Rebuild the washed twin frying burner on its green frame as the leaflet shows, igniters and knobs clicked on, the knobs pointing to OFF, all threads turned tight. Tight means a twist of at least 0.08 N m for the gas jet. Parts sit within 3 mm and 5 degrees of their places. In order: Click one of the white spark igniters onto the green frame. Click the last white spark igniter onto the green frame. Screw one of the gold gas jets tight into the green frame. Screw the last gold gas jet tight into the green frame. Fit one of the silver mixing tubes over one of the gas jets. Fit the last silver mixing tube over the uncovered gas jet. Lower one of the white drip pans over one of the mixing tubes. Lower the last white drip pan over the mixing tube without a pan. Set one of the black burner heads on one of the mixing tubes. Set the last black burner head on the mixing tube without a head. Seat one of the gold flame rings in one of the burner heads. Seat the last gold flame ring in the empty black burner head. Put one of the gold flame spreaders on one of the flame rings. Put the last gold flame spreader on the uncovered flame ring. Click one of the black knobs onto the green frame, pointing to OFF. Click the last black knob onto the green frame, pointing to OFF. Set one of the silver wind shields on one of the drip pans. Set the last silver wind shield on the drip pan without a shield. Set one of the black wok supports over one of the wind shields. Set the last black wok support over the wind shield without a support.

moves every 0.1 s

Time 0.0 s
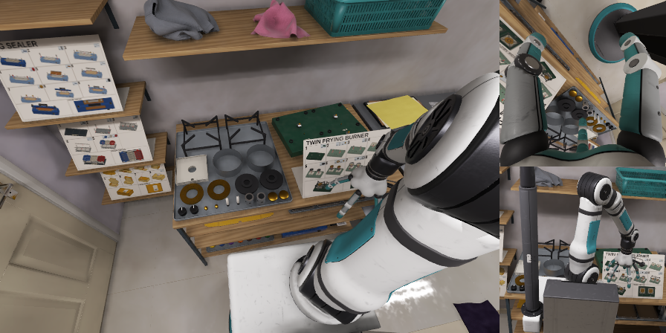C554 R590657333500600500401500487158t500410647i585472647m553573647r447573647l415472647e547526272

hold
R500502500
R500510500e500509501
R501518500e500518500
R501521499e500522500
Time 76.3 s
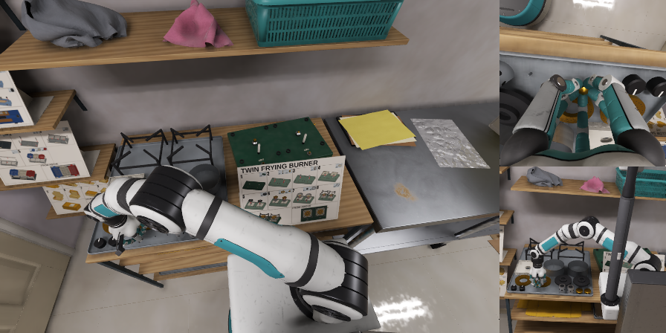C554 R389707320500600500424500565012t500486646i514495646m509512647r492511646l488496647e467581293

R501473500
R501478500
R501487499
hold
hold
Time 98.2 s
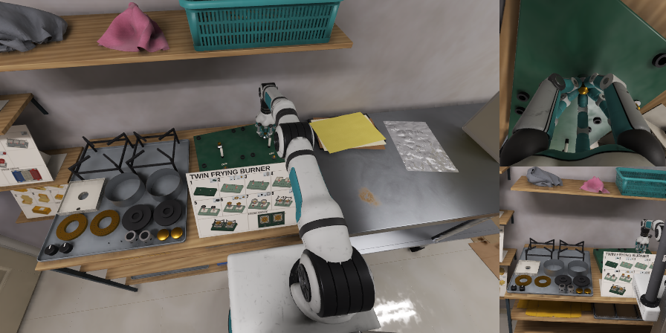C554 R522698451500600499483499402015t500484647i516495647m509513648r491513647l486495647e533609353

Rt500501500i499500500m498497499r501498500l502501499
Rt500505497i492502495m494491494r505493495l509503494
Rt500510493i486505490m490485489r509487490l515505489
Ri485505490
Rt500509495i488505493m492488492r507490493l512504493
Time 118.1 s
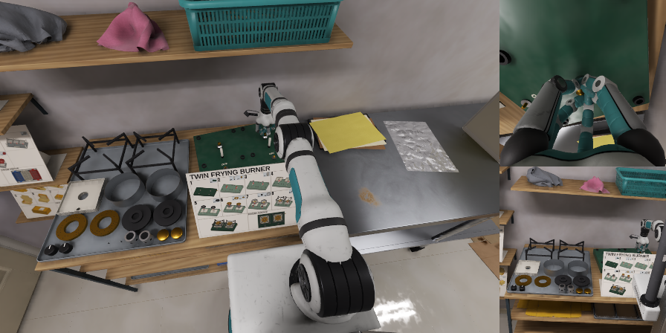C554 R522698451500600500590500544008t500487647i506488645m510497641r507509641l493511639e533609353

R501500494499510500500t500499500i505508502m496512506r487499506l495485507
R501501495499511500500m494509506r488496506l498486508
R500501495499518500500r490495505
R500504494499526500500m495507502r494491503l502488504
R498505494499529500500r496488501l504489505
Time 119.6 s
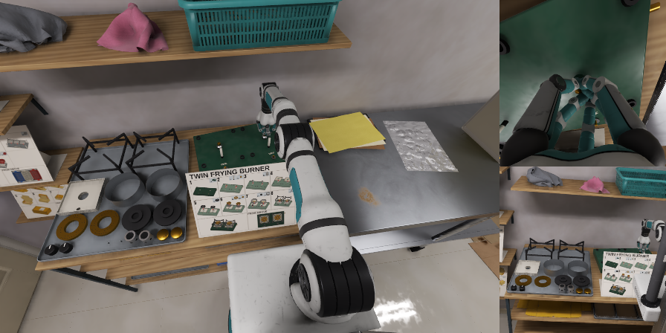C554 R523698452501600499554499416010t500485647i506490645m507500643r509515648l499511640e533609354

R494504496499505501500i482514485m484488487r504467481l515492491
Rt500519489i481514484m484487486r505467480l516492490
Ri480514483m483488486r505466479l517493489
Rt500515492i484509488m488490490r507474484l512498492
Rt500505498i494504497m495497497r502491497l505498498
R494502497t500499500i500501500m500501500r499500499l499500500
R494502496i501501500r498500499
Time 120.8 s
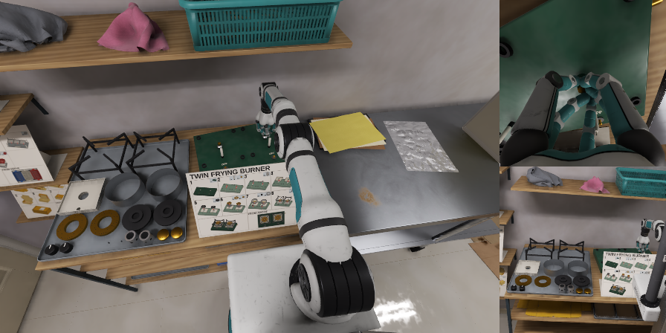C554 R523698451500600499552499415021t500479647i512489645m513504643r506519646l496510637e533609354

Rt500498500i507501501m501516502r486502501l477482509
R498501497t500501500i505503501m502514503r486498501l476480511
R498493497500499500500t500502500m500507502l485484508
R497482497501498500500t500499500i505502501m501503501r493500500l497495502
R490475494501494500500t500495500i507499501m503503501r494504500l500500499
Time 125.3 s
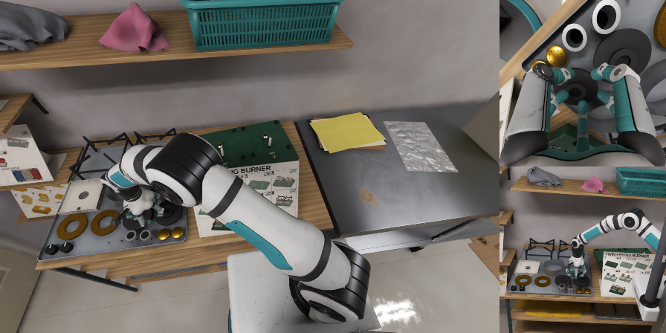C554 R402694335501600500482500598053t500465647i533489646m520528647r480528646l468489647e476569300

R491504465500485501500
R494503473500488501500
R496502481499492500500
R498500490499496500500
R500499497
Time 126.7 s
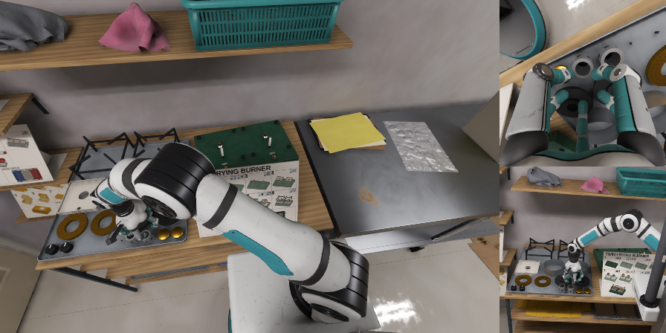C554 R399696324500600500466500594053t500465647i533489646m520528647r480528646l468489647e473569295

R498516489
R498520489
R498518491
R500515494
R501511497501500500500t500502500i499500500m499498500r501499500l502501500
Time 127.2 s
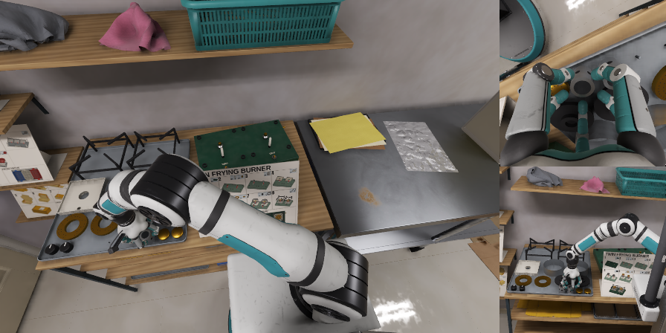C554 R398706320500600500466500594053t500465647i533489646m520528647r480528646l468489647e470575294

R501507499t500505500i496501500m497496500r503496500l505502500
R501504499m497496500
R502502499t500505500i496502500m497496500r503496500l505502500
Rt500505500i495502500m497496500r503496500l505502500
Rt500505500m497496500r503496500l505502500
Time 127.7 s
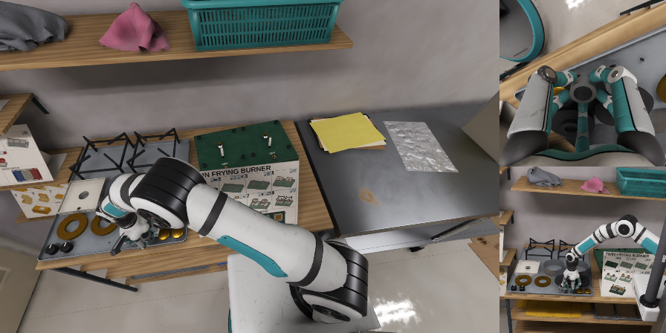C554 R398709320500600500466500594042t500472647i528491647m517523647r483523647l473492647e469577294

Rt500505500i495501500m497496500r503496500l505501500
Rt500500499i499500500m500499500r501498500l501500500
Rt500508496i489504495m493490494r506491495l512503494
Rt500516492i478507488m486481488r513482488l522507487
Rt500522489i470509482m482475482r517476482l530510481
Rt500521489l528510482
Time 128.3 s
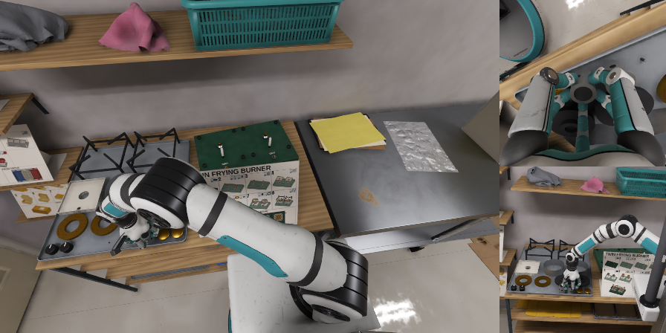C554 R398709320500600500466500594035t500475646i526492646m515521646r486521646l476492646e469577294

Ri472509483
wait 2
R501491500
R501483500
R502476503
R503470509
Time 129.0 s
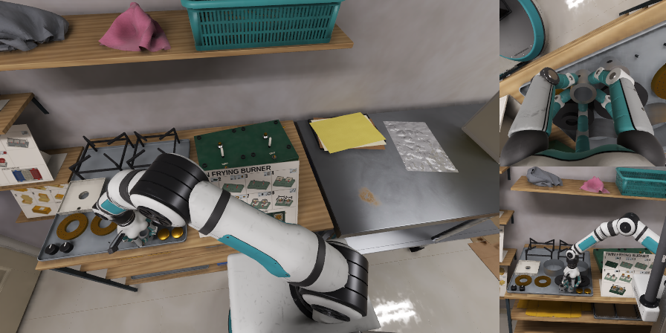C554 R398703320500600501466500594035t500475646i526492646m515521646r486520646l477492646e471573293

R506468522500499500500
R510469535
R514474543499498500500
R517479546
R519481547500498500500
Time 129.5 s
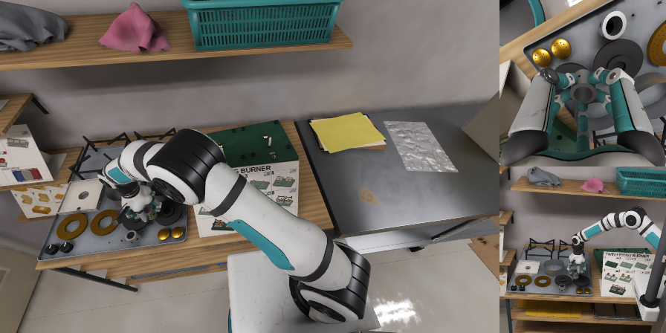C554 R404688340500600499464501593035t500475646i526492646m515521646r486520646l477492646e478567301

R522482546501498500500
R525482545501498500500
R526482544500498500500
R529482542500498500500
R531482540501498500500
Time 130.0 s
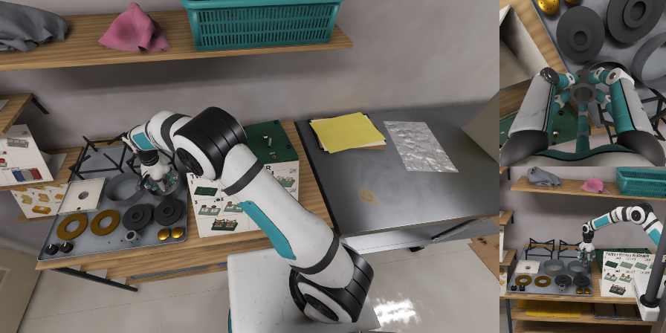C554 R417679365500600499460500592035t500475646i526492646m515521646r486520646l477492646e487564311

R533482538501498500500
R534482538500498500500i472508483m484475483r515477484l527511483
R536483537500498499500
R538485536500498499500
R540489534501498500500
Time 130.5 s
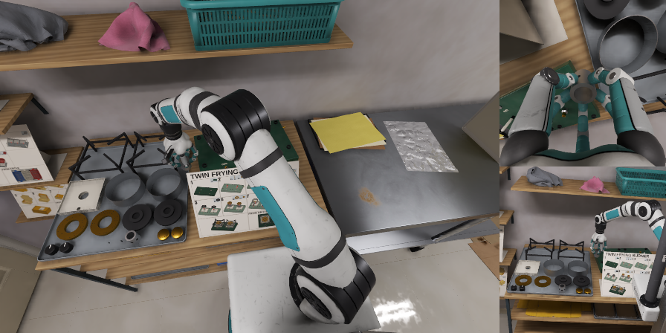C554 R436670386500600499456501590035t500475646i525492646m515521646r486521646l477493646e497561319

R542494534501498500500
R542498533500498500500
R543501532500498500500
R544501531500498500500
R544500531501498500500
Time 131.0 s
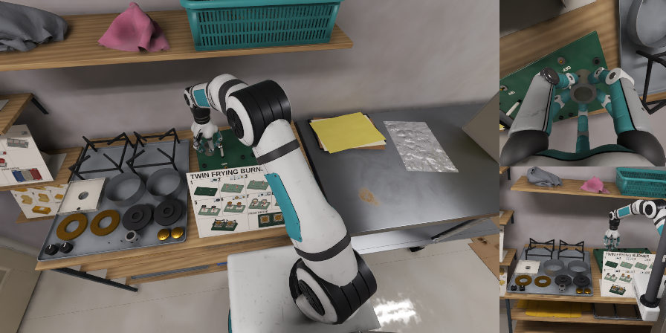C554 R459670405500600499453500588035t500475646i525492646m515521646r486521646l477493646e507562327

R545501530501498499500
R545503529500497499500
R545505529
R545506529501498500500
R545506529501498500500
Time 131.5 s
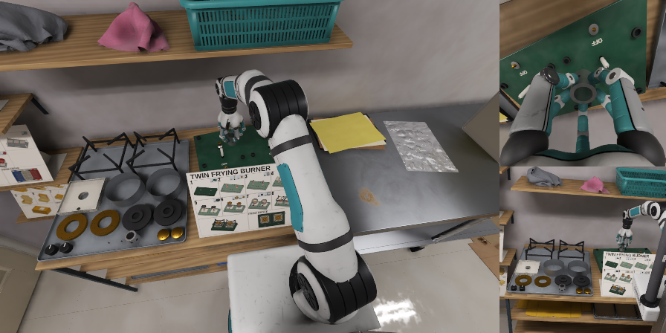C554 R484673422500600500449500586035t500475646i525492646m515521646r486521646l477493646e517567335

R545506529500498500500
R545507530500498500500
R544507530501498500500
R543506531501498500500
R542507531501498500500
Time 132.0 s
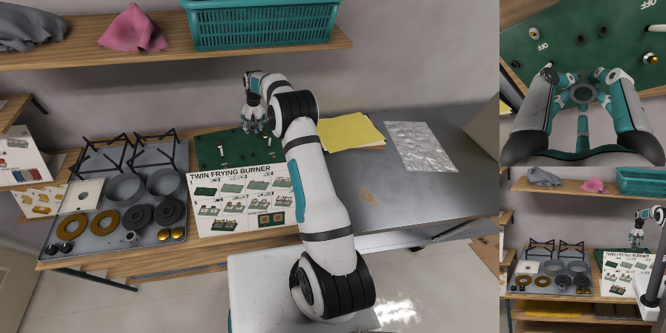C554 R508677440500600500445500584035t500475646i525492646m515521646r486521646l477493646e527579345

R539511529500498500500
R534514525500498499500
R522519516
R510521507
R504518501501500500500
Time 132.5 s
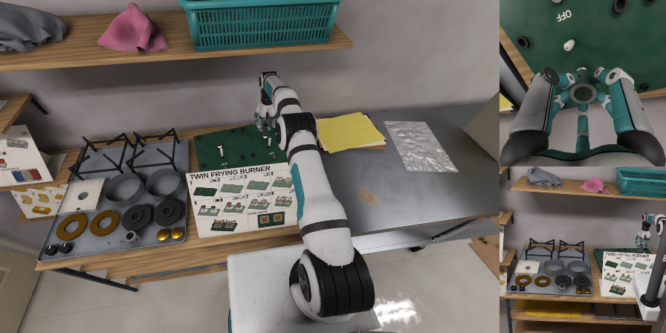C554 R522686451500600499443501582035t500475646i526492646m515521646r486521646l477493646e533600352

R502512499
R501505499r514476485l527510483
hold
R500499498
hold
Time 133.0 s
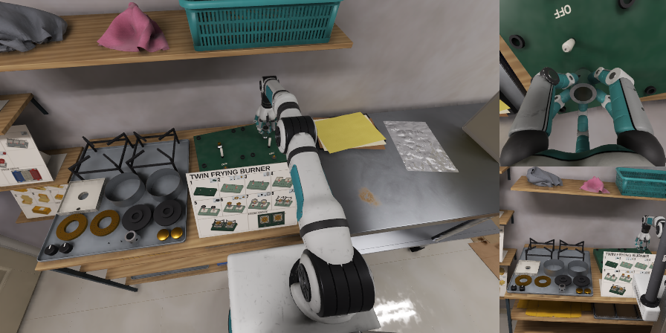C554 R523690451500600500443500582035t500475646i525492646m515521646r486520646l477493646e534603353

hold
hold
hold
hold
R501498498
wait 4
R502500498
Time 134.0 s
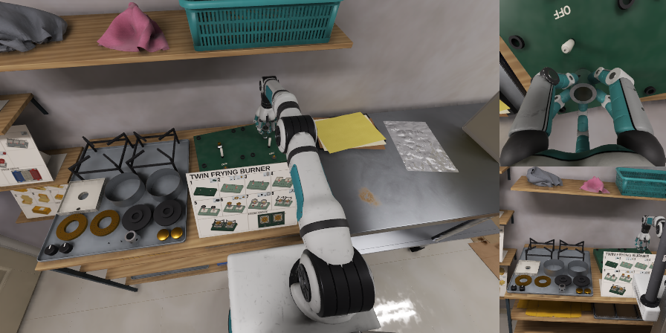C554 R523690451500600500443500582035t500475646i525492646m515521646r486520646l477493646e534602353

R502501498500500501500
R502502498
R501503498
R501504498
R501504498
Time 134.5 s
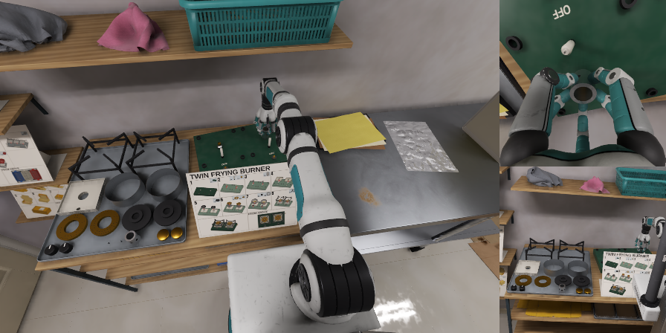C554 R523692451500600500443500582035t500475646i525492646m515521646r486520646l477493646e534603353

R501503498
R501503499
R501504499
R501504498
R501503498
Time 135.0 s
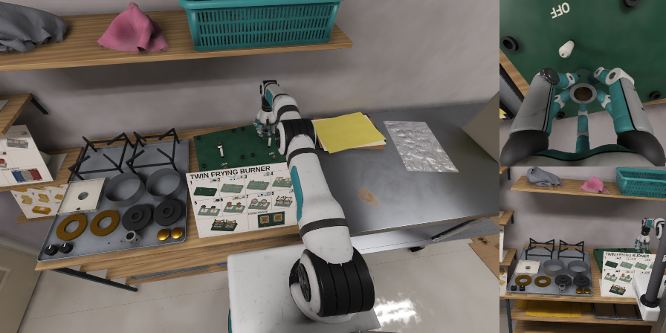C554 R523695451500600500443500582035t500475646i525492646m515521646r486520646l477493646e534605353

R500503498
R500503499
R501503498
hold
hold
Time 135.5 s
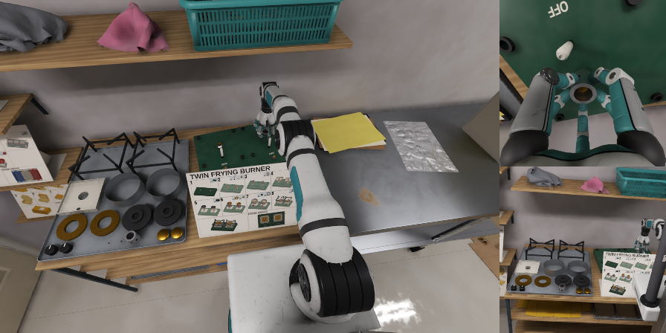C554 R523697451500600500443500582035t500475646i525492646m515521646r486520646l477493646e534606353

hold
R501500498t500511495i484504493m491487493r507487493l514505493
R501499498t500499500i499500500m500499500r500499500l501500500
Ri501500500m500501500r500501500l499500500
hold
Rt500500499i500500499m500500499r500500499l500500499
Rt500499500i500500499m501500500r499500500l499500500
Rt500495500i504498500m503503500r497503500l495499500
Rt500494500i505498500m504504500r496505500l493498500
Rt500495500m503504500l495498500
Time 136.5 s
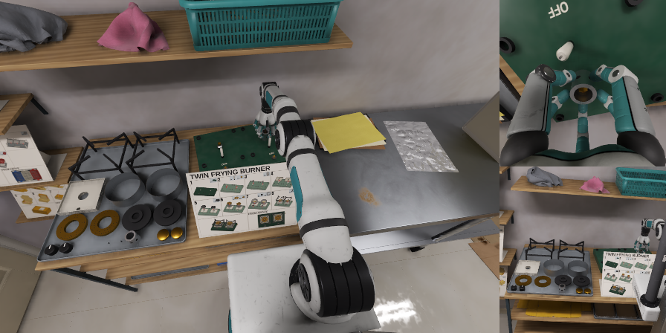C554 R523697451500600500443500582047t500468646i531490646m519525647r482525646l470491646e534606353

R501497499t500502500i499500500m499498500r501499500l502500500
R501489499i496501500m497496500r502497500
R500480498t500504500
R496473494t500504500i496501500m497496500r502496500l505501500
R490470490501499500500t500504500i496501500m497496500r502496500l504501500
